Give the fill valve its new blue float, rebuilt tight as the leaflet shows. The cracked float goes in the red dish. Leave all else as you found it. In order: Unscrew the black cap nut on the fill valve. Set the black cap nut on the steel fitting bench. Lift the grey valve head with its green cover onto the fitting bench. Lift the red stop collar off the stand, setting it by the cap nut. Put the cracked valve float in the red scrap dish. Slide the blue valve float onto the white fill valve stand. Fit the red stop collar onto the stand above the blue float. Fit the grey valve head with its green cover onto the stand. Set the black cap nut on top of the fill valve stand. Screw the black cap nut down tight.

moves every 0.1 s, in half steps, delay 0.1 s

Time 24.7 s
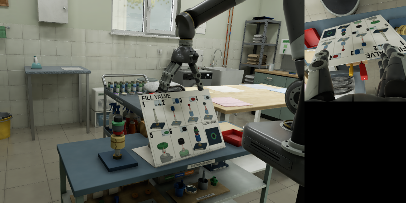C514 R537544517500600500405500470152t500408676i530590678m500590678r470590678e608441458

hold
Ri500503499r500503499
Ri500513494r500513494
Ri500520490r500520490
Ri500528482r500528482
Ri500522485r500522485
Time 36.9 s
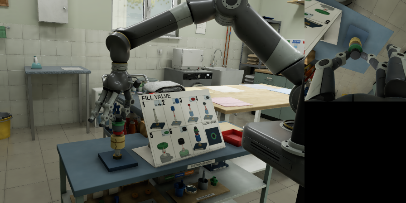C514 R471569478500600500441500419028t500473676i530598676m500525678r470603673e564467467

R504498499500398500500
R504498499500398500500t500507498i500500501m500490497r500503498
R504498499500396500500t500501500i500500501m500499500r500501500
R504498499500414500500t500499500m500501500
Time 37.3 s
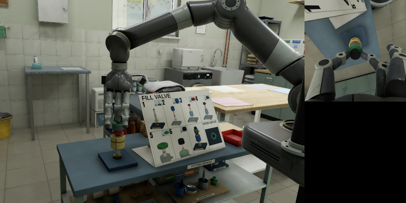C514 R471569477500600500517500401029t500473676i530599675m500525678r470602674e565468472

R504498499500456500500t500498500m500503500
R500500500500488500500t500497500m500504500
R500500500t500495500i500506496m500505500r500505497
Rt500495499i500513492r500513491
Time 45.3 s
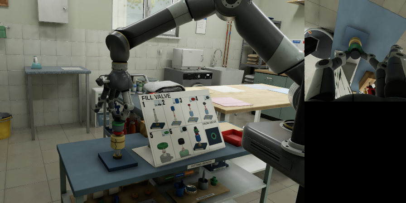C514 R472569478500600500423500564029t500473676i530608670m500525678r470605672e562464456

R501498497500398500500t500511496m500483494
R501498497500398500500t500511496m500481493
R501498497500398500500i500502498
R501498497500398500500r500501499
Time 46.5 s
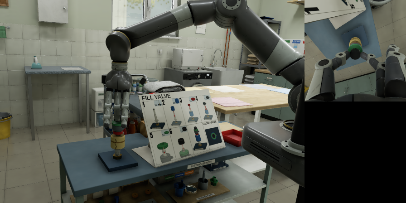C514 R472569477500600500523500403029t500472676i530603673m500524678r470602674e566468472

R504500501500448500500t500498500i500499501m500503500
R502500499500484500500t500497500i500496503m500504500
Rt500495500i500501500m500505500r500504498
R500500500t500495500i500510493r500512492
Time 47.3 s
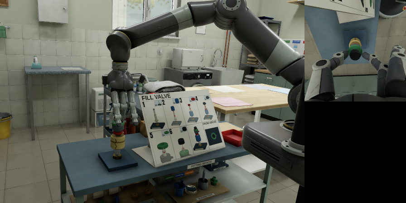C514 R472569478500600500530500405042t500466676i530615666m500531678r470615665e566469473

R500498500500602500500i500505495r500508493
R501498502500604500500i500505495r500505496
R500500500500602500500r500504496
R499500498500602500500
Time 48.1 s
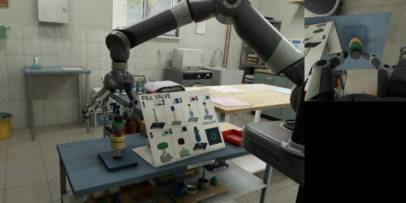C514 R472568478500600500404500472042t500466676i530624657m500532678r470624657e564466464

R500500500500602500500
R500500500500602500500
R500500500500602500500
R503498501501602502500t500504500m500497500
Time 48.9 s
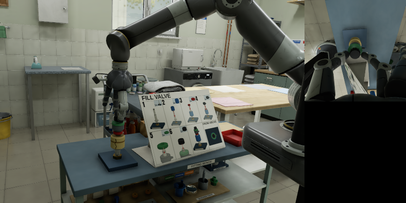C514 R472568478500600500469500595033t500470676i530624657m500527678r470624657e561464453

Rt500501500m500495500
Rt500502499m500497499
Rt500506498i500497503m500491497r500496504
R500500500500498500500t500511496i500494505m500485494r500493506
R500500500500464500500t500513496i500493506m500483494r500493506
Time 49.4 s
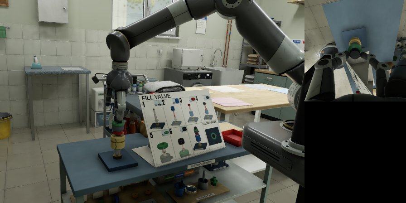C514 R472569478500600500473500596029t500472676i530623658m500525678r470623658e561464453

R500500500500422500500i500492506r500492506
R500498500500402500500i500492506r500492506
R500498500500398500500i500492506r500492506
R502498499500398500500i500492505r500492505
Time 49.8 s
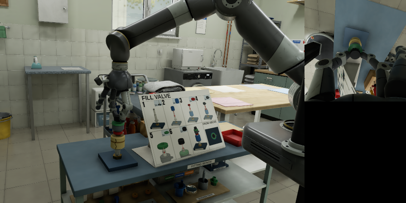C514 R472569478500600500424500565028t500473676i530614665m500524678r470614666e562464457

R501498497500398500500i500492505r500492505
R501500497500398500500i500492505m500483494r500492505
R502498499500398500500i500492505m500482494r500492505
R502498499500396500500i500492504r500493504
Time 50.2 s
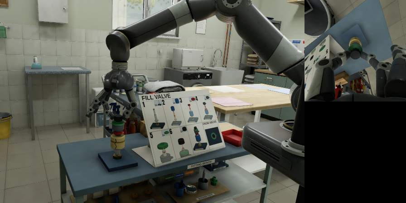C514 R472569478499600500400499501028t500474675i530606670m500525678r470605671e563465461

R503500497500396500500i500493504r500496502
R503500497499398498500i500494503
R504500499501398497500r500498501
R504500499500398500500
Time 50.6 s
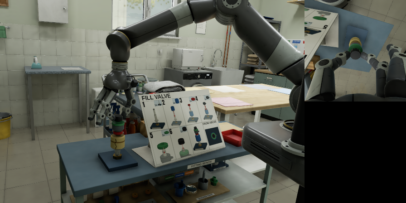C514 R471568478500600500437500423028t500474675i530597676m500525678r470599675e565467468

R506498498500398500500
R506500498499398498500t500507498m500487496
R506500498501398497500t500502499m500496499r500501500
R506500500500406500500t500499500m500501500
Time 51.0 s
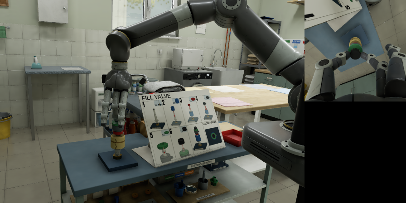C514 R471568477500600500511500401028t500473676i530595676m500525678r470598676e566468472

R506500500500442500500t500498500m500503500
Rt500497500m500504500
Rt500496500i500502499m500504500r500501499
R500500500t500495500i500515491m500504500r500511493
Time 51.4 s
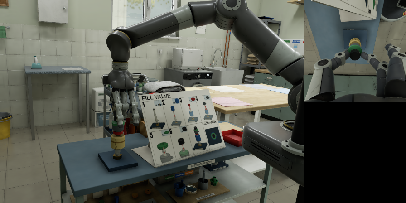C514 R472568477500600500545500411034t500470676i530595676m500528678r470599675e566469474

Ri500522487r500517489
R501500502500528500500t500498500i500522486r500519487
R500500500500570500500i500515489m500501500r500514490
R499498498500596500500i500509493r500510492
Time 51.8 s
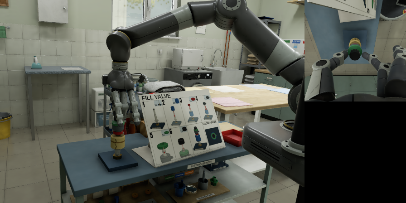C514 R472569478500600500530500405041t500466676i530617663m500531678r470616664e566468472

R500498500500602500500r500506495
R501498502500602500500i500503497r500503497
R500500500500602500500
R499500498500602500500i500501499r500502498
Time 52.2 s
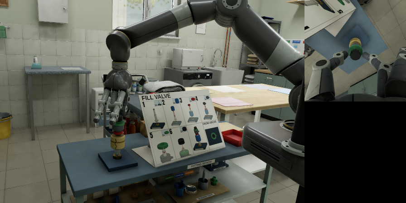C514 R472568478500600500453500412042t500466676i530623659m500531678r470623659e565467467

R500500500500602500500i500505496r500504496
R501498502500602500500i500505496
R500498500500602500500
R500500500500602500500
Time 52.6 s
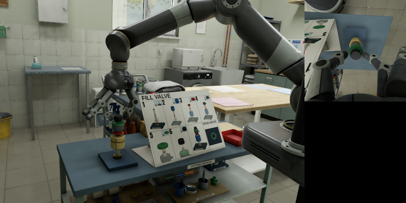C514 R472568478500600500407500462042t500466676i530625657m500531678r470622660e564466464

R501500502501602502500
R501500502501602502500
R502500499500602500500
R502500499500602500500t500504500i500501499m500497500r500503497
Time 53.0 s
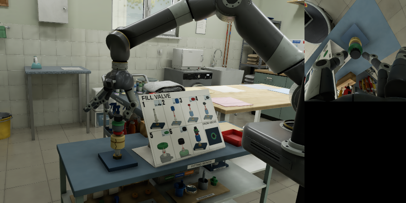C514 R472568478500600500413500549042t500466676i530624658m500531678r470622660e562464457

R500498500500602500500t500505500m500495500
R500498500500598500500t500505500
R500500500500566500500t500505500m500495500
Rt500505500m500495500
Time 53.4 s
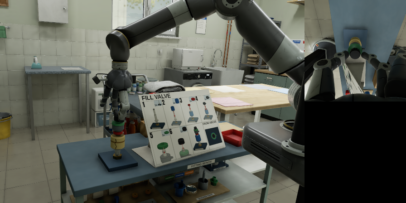C514 R472568478500600500469500595033t500470676i530623659m500527678r470621660e561464453

Rt500501500m500495500
R503500501500500500500t500502499m500497499r500503497
Rt500507498i500499501m500491497r500501499
R500500500500496500500t500511496i500495504m500485494r500497502
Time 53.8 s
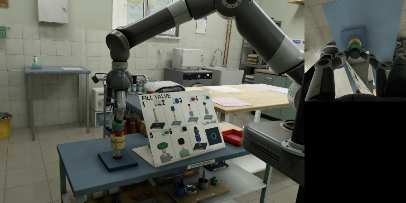C514 R472568478500600500474500597030t500471676i530623659m500525678r470621661e561464452

R500500500500464500500t500512496i500491507m500483494r500494505
R500500500500422500500t500512496i500491507m500483494r500493505
R500498500500402500500i500492506r500495504
R502498499500398500500i500492505r500496503
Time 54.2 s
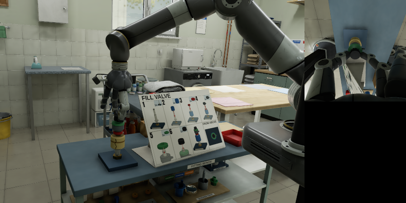C514 R472568478500600500438500579028t500473675i530614666m500524678r470612667e562464456

R502498499500396500500i500492505r500494504
R502498499500396500500i500493504r500497502
R502498499500398500500i500492504
R502498499500398500500i500493504r500499501
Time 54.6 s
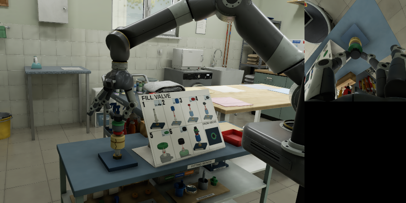C514 R472568478500600500402500520028t500473675i530606671m500525678r470607671e563465460

R504500499499398498500i500494503m500482494
R503500497499398498500i500494503
R503498497499398498500t500510497i500496502r500501499
R504498499500398500500
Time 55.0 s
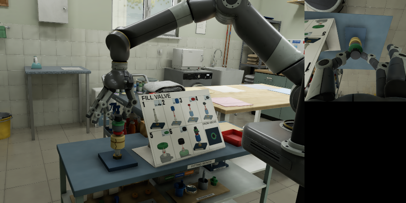C514 R471568478500600500423500437028t500474675i530597675m500525678r470607671e564466466

R506500498500398500500i500498501r500501499
R506500498500398500500r500497502
R506500498499398498500
R506500500501398497500
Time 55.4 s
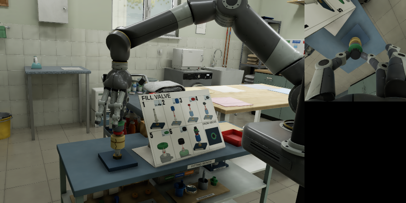C514 R471568478499600500491500400028t500474675i530595676m500525678r470606671e566468471

R506500500502406499500
R506500500500442500500r500501499
hold
Rr500500499
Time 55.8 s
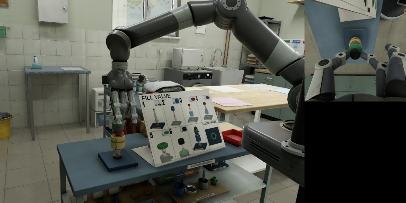C514 R471568477499600500545500411028t500473676i530595676m500524678r470604673e566469474

Rr500498501
R507500502499500498500r500496502
R507496502499494498500r500494503
R505494503502488499500
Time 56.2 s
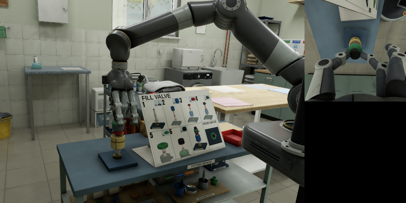C514 R472568477499600500546500411028t500473676i530595676m500524678r470603673e566469474

R504492501502484499500
R504490501500482500500t500512496r500497501
R502498499500502500500
Rr500497501
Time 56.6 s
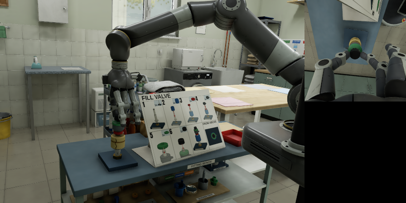C514 R472568477500600500557500418028t500473676i530595676m500524678r470597675e566469474

hold
hold
hold
hold
R505498503500480500500
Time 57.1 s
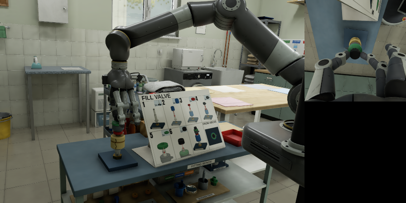C514 R471568477500600500554500416028t500473676i530595676m500524678r470595676e566469474

R505498503500460500500
R505498503500452500500
R505498503500454500500
R505498503500472500500
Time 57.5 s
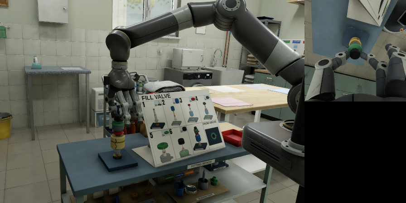C514 R472568477499600500576501435027t500473676i530595676m500524678r470595676e567470476

hold
hold
hold
R503498503499494498500
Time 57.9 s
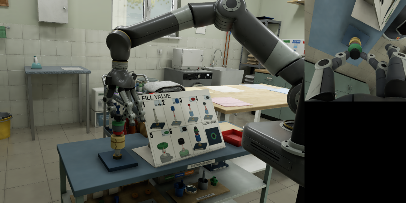C514 R472568477499600500581501442027t500473676i530595676m500524678r470595676e567470476

R503494503499486498500
R505494503500484500500
R504494499500484500500e504504511
R503498495501482497500e504528541
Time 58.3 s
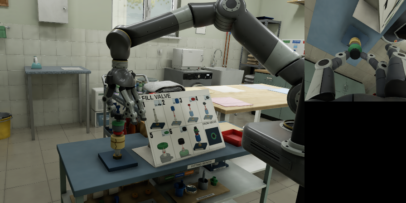C514 R472567478500600500587500451027t500473676i530595676m500524678r470595676e567470478

R500494500500484500500e508546565
R497492505e509534548
R499494504500498500500e503512516
hold
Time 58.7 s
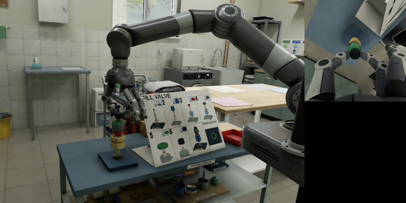C514 R472565478500600500591500459027t500473676i530595676m500524678r470595676e569477487

R499502498
hold
hold
R499484498500504500500
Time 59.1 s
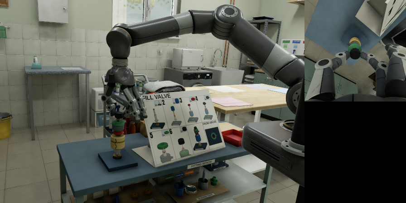C514 R472566478500600500591500459027t500473676i530595676m500524678r470595676e569477486

R499470496500510500500
R494468489500524500500
R491476484500540500500
R488486481500548500500
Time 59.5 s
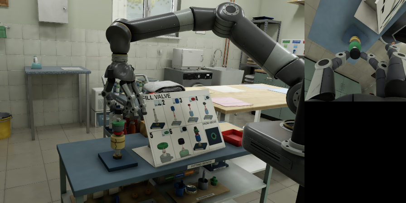C514 R471560476500600500585500447027t500473676i530595676m500524678r470595676e568474483

R488494481500552500500
R485500480500558500500
R484502476500562500500
R484504476500564500500e485506486
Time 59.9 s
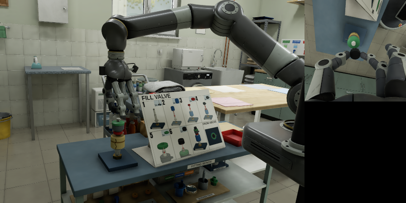C514 R468559472500600500560500420027t500473676i530595676m500524678r470595676e566474480

R484508476501566502500e483508486
R484510476501568502500e482506483
R483510474500566500500e481506481
R483514474500566500500e479506481
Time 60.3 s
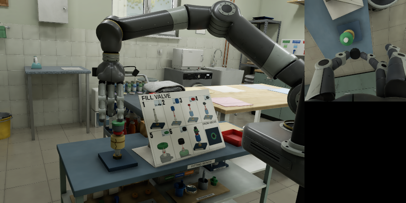C514 R465561467500600500513500401027t500473676i530595676m500524678r470595676e562475476

R484518476500566500500e482508483
R484520476501566502500
R483522474501566502500
R484526476500568500500
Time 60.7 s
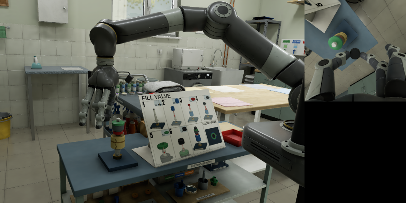C514 R460565460500600501456500410027t500473676i530595676m500524678r470595676e556478471

R484530476498568501500
R483538474499566503500
R484544476501566502500
R483558474500566500500
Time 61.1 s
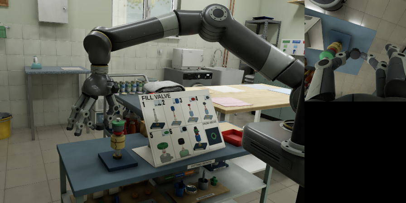C514 R457573455500600500417500444027t500473676i530595677m500524678r470595676e551481466

R484572476500564500500e472538490
R485588480501558502500
R488598483499548503500
R492598488499532503500
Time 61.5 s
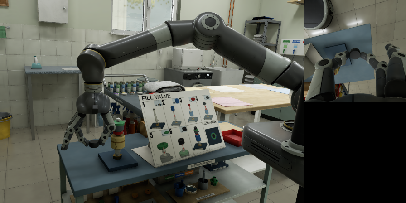C514 R453587450500600501401501483027t500473676i530595677m500524678r470595676e546488464

R496592495501516502500
R499572498501506502500
R499550498
R500532500
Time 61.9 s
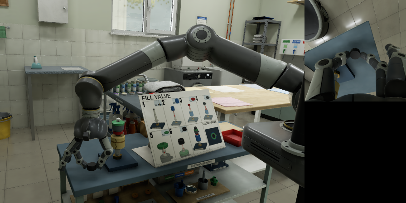C514 R452608448500600500400500500027t500473676i530595677m500524678r470595676e541499463

R503520501
R503510501500500500500
hold
hold
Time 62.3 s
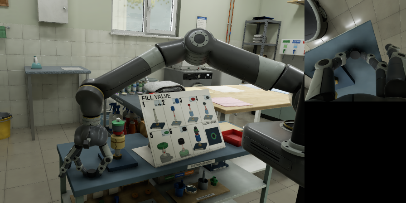C514 R452613448500600500400500500027t500473676i530595677m500524678r470595676e540501464

hold
Rt500506498m500491497
Rt500501500m500499500
Rt500498500m500501500
Rt500497500m500502500
Rt500496500m500503500
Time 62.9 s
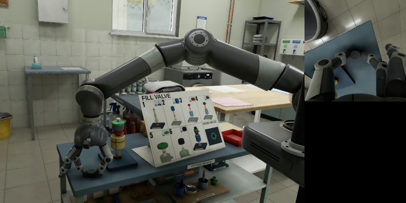C514 R452612448500600500400500499031t500472676i530595677m500526678r470595676e540501464

Rt500494500i500508496m500506500r500508496
Ri500517491r500517491
Ri500519489r500517491
R500496500t500497500i500515490m500503500r500516490
